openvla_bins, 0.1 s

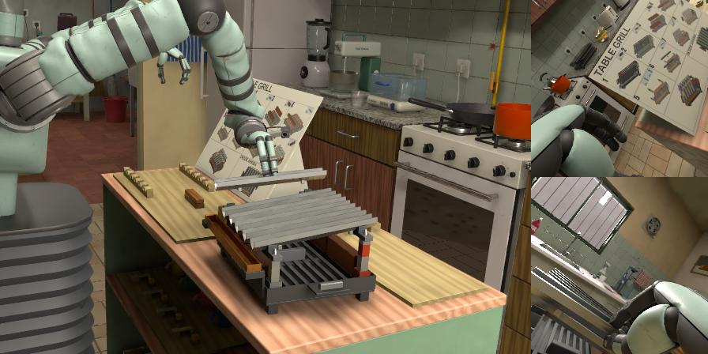R 11 -1 1160, 22 92 -34, 3 -35 -94, 0, tips 12 33 104, 18 42 105, 3 47 103. L -265 -276 1789, -4 96 26, -100 -4 -3, 40, tips 13 -13 104, 18 -65 105, 3 -66 105. Base. Camera 1340, 4 -96 -27

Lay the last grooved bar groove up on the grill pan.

128 129 128 128 128 128 0 128 128 128 128 128 128 128 128 128 128 128 128 128 128 128 126 128 128 128 128 128 128 128 128 128 128 128 128
